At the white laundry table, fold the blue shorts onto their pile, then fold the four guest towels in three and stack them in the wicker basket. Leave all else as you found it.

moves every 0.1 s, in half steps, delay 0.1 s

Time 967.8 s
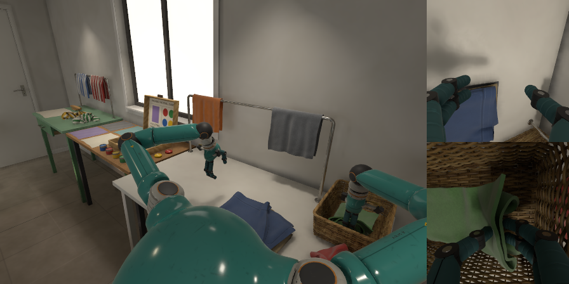C521 R631654429512598515436519426012t500485645i512514647m488514647e627587346 L507629492528591532559458568080t500549645i512452646m488452646e417587464

R495468494497500503500
R495468494497500503500
R495470494e496484495
R495470494498500501500e495482497
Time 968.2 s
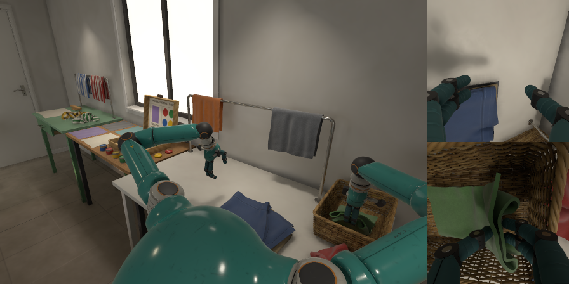C521 R630647427511599513435517425012t500485645i512514647m488514647e626584345 L507629492528591532559458568080t500549645i512452646m488452646e417587464

R496472495e494482500
R496474495497500503500e496488498
R496472495
R495476494
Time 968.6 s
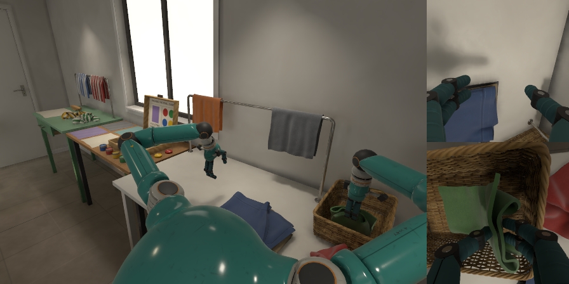C521 R629641426510599512435515425012t500485645i512514647m488514647e625580344 L507629492528591532559458568080t500549645i512452646m488452646e417586464

R496478495498500501500
hold
hold
hold
